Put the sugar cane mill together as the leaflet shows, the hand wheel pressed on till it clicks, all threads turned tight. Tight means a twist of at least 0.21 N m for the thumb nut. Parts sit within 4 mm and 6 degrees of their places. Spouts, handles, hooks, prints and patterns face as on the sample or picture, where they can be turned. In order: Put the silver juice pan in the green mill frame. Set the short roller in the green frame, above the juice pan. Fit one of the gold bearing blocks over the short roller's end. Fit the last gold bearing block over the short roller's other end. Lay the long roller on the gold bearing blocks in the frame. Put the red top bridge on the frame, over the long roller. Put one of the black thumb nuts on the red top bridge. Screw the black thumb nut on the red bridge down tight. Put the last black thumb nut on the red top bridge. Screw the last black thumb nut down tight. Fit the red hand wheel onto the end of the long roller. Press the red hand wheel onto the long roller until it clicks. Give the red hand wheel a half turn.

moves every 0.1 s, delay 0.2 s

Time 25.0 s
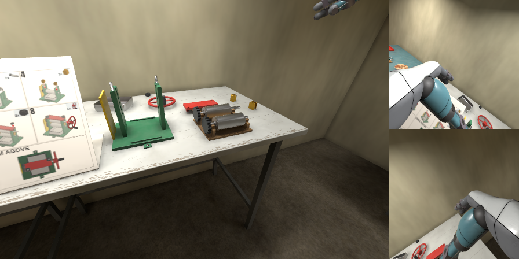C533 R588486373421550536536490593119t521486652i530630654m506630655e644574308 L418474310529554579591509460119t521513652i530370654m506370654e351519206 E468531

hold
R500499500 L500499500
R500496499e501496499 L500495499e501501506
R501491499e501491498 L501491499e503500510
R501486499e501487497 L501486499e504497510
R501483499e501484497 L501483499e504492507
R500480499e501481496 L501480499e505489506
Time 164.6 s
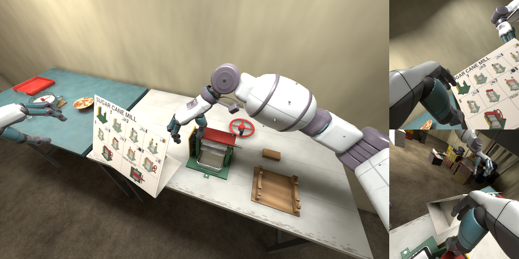C549 R495615342499600499401499485063t521516653i534599654m509599654e617589303 L375600339529585545454553429071t521488653i534396655m509396654e328543190 E500548

R504501532t470511496e495494507
R514502529t465512496
R519502527t462510497
R520502527t461504497
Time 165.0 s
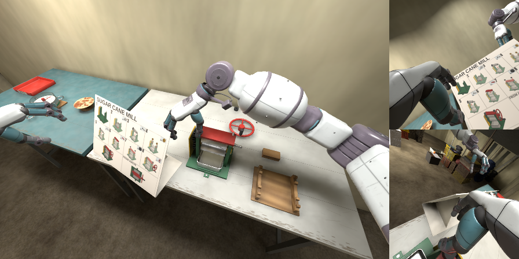C549 R492615348499600498401498488067t537512653i534599654m509599654e614589307 L375600339529584545454554429071t521488653i534396655m509396654e329543191 E500548

R522502522t459497497
R528503512t453490496
R528503508t457481498
R522503510t457471498
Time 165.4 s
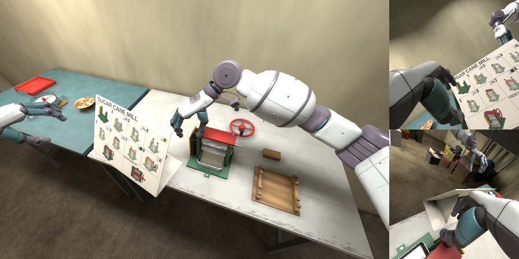C549 R500614349498600499401498487042t541537650i534599654m509599654e621588303 L375600339529584545454554429071t521488653i534396655m509396654e329543191 E500548

Rt461473496
Rt505494501
Rt521503504
Rt523507504
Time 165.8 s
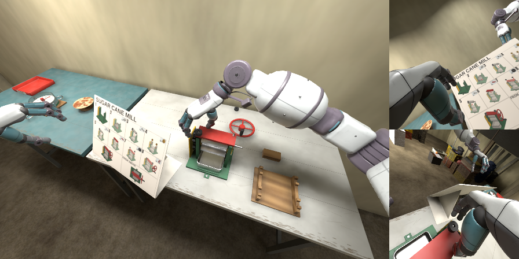C550 R506615349498600500401498484067t497512649i534599654m509599654e623587298 L375600339529585545454553429071t521488653i534396655m509396654e328542189 E500548

Rt520508503
hold
Rt503503500i500497500m500497500
Rt500505500i500493500m500493500
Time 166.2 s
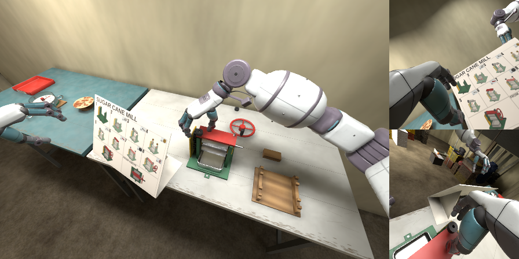C549 R506615350498600500402498483064t519515653i534599654m509599654e623587300 L375600339529585545454553429071t521488653i534396655m509396654e329542190 E500548

Rt500507500i500490500m500490500
Rt499510500i500489500m500489500
Rt500511500i500489500m500489500
R500501500t500510500i500489500m500489500
